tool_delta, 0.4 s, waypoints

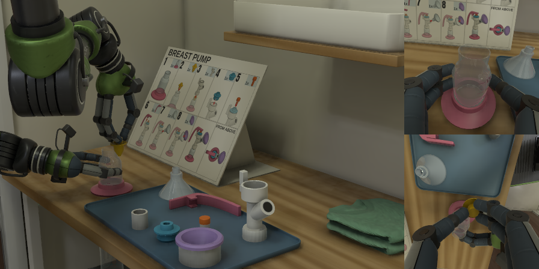R -183 379 1366, 0 100 -2, -68 -1 -73, 7, tips 0 -12 145, 12 11 146, -12 13 147. L -221 481 1448, 78 29 55, 58 1 -82, 43, tips 0 30 144, 12 -31 146, -12 -31 146. Base. Camera 1334, -1 27 96, 100 2 0

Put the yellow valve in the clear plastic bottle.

R418460502501499464493t500508497i500494497m500493498 L492500501500498499485t500465485i500531489m500531489 B500500500
